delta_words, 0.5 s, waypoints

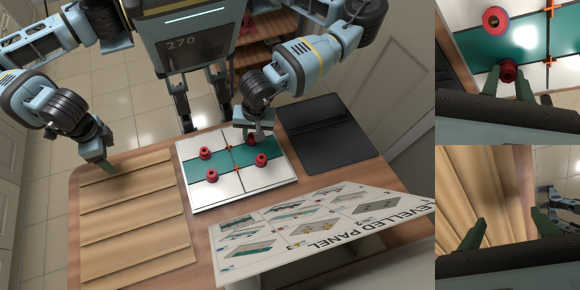R -350 595 321, 1 100 -1, -30 1 95, 81. L 60 647 401, 0 100 0, -99 0 15, 28. Base. Camera 701, -6 86 50, 100 7 0

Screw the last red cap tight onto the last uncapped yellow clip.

R right 0 L right 0 cw 42 close 28 B500500500
